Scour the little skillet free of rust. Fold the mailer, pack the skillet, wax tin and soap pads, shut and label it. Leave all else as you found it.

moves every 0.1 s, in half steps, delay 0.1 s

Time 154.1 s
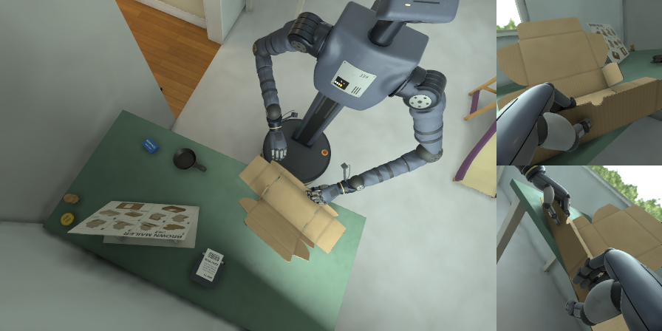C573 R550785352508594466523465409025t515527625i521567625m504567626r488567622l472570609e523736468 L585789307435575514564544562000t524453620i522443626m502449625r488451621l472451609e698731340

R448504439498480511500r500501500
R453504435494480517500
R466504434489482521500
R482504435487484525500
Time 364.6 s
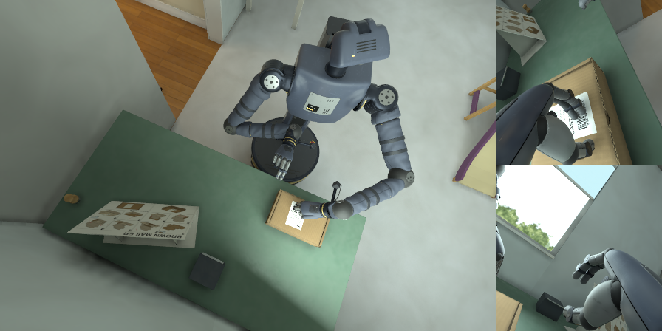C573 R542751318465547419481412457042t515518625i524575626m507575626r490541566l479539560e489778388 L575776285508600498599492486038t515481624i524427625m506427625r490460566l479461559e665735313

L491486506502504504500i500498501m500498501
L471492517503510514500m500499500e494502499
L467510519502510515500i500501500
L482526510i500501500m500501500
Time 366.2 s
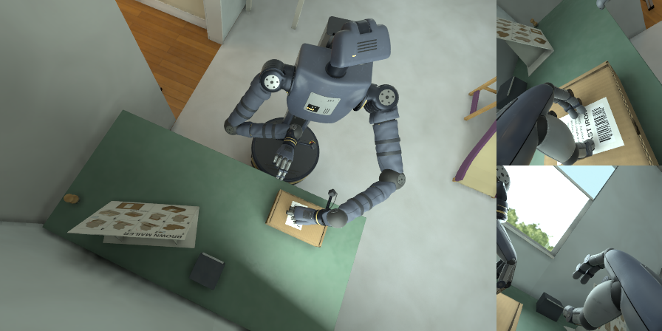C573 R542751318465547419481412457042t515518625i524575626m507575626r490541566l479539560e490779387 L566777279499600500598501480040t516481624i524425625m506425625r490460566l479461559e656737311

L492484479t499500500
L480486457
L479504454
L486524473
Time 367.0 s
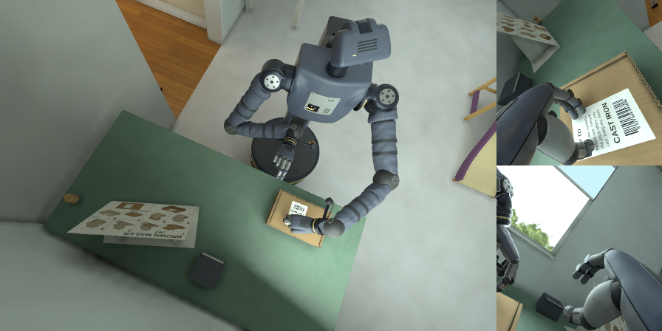C573 R542751318465547419481412457042t515518625i524575626m507575626r490541566l479539560e490778388 L562776271499600500598501480039t515481624i524426625m506426625r490460566l479461559e648734309

L509462496500498500500
L520438498500494500500
L543438499500486500500
L570452494500478500500
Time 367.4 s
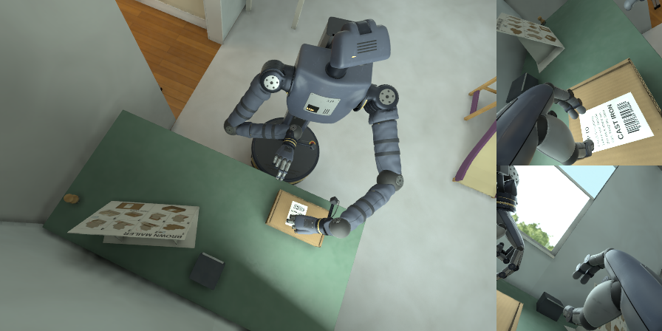C573 R542752317465547419481412457042t515518625i524575626m507575626r490541566l479539560e490778388 L565767270500600500599500483040t515481624i524426625m506426626r490460566l479461559e651731309

L589462490500472500500e588478515
L596464489500470500500e591476521
L595464491500470500500e586480528
L594464493503472499500e578480530
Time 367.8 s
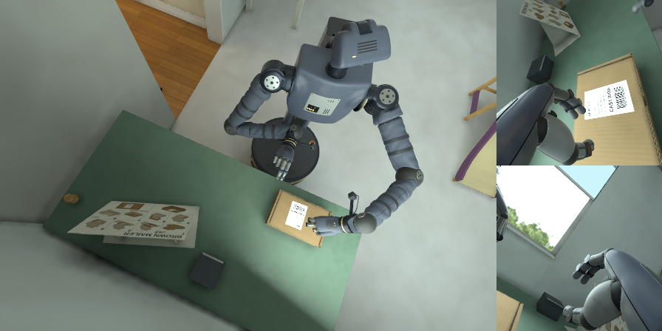C573 R542752317465547419481412457042t515518625i524575626m507575626r490541566l479539560e489778388 L584758268500600499600500505040t515481624i524426625m506426626r490460566l479461560e668727312

L592466492503472499500e573476531
L593464490500470500500
L572474493500476500500
L534488498
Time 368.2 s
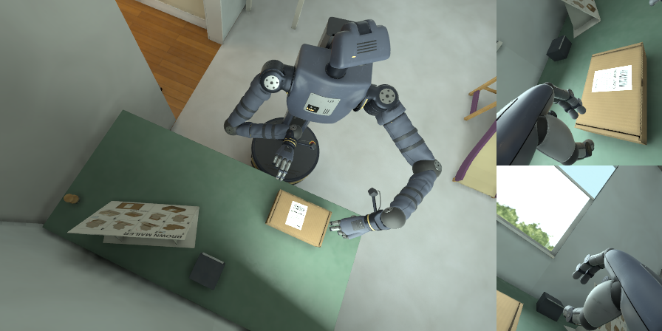C573 R542752317465547419481412457042t515518625i524575626m507575626r490541566l479539560e490779388 L605750266499600499596501526040t515481624i524426625m506426626r490460566l479461559e685723319

hold
R498504499
hold
hold
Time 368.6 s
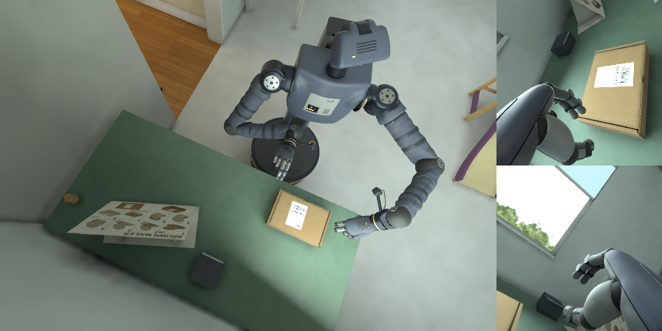C573 R542752317465547419481412457042t515518625i524575626m507575626r490541566l479539560e490779387 L606749266500600500596500528040t515481624i524426625m506426626r490460566l479461559e688722321

hold
R501502503
R501502503
hold
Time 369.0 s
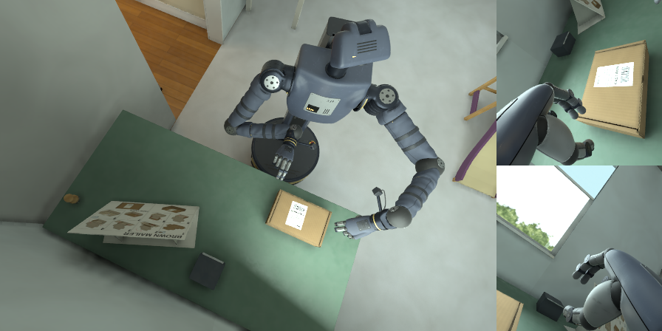C573 R542752318465547419481412457042t515518625i524575626m507575626r490541566l479539560e490779388 L607749266500600500596500528040t515481624i524426625m506426626r490460566l479461559e688722321

hold
hold
hold
L500502500
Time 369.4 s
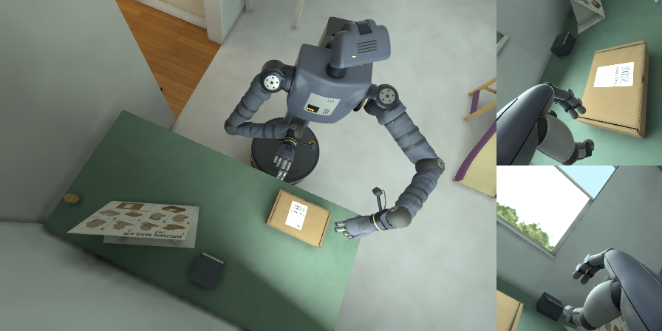C573 R542752318465547419481412457042t515518625i524575626m507575626r490541566l479539560e490779388 L607749266500600500596500528040t515481624i524426625m506426626r490460566l479461559e688722321

hold
hold
hold
hold
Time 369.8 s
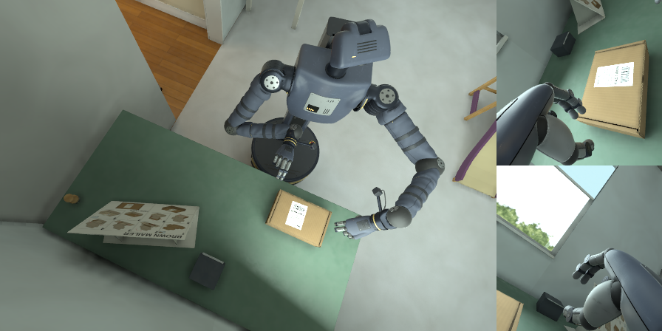C573 R542752318465547419481412457042t515518625i524575626m507575626r490541566l479539560e490779388 L607749266500600499596500528040t515481624i524426625m506426626r490460566l479461559e688722321

done
